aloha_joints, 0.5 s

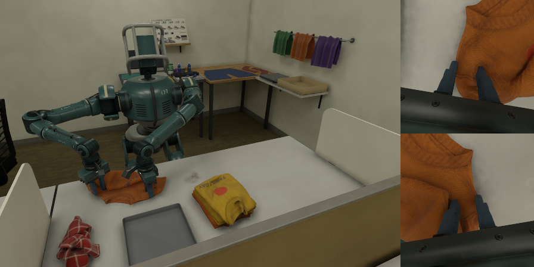R joints 90 68 -100 115 86 -82 11, 398 -306 25, -1 0 -100, 58 -81 0, 27. L joints 100 -14 -119 59 -64 70 -16, 480 -108 21, 0 1 -100, -99 -15 0, 32. Torso joints 259. Base. Camera 1300 -179 706, -83 31 -46, 35 94 0
[1.746, -0.237, -2.080, 1.024, -1.113, 1.221, -0.283, 0.29, 1.579, 1.187, -1.751, 2.006, 1.504, -1.423, 0.200, 0.25, 0.259, 0.000, 0.000, 0.000]

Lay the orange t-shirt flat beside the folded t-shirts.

[1.738, -0.240, -2.083, 1.018, -1.117, 1.217, -0.284, 0.29, 1.563, 1.184, -1.756, 2.002, 1.490, -1.406, 0.202, 0.25, 0.259, 0.000, 0.000, 0.000]
